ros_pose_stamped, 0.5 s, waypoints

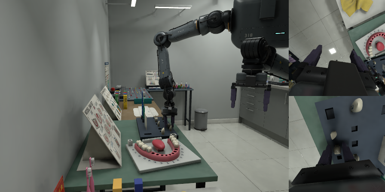R 130 -491 45, -1 0 -100, 59 -80 0, 35. L 462 -33 299, 0 0 -100, 0 -100 0, 94. Base. Camera 1256 -12 467, -85 -50 -18, -51 86 -1
right_pose: {position: {x: 0.1297, y: -0.4908, z: 0.0453}, orientation: {x: 0.950, y: 0.312, z: -0.003, w: 0.000}}
right_gripper: {position: 0.0352}
left_pose: {position: {x: 0.4621, y: -0.0330, z: 0.2991}, orientation: {x: -1.000, y: 0.000, z: 0.000, w: 0.000}}
left_gripper: {position: 0.0940}
base: {forward: 0.0000, left: 0.0000, turn_left: 0.000}

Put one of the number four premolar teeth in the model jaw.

right_pose: {position: {x: 0.1298, y: -0.4907, z: 0.0531}, orientation: {x: 0.950, y: 0.312, z: -0.003, w: 0.001}}
right_gripper: {position: 0.0002}
left_pose: {position: {x: 0.4621, y: -0.0331, z: 0.2991}, orientation: {x: -1.000, y: 0.000, z: 0.000, w: 0.000}}
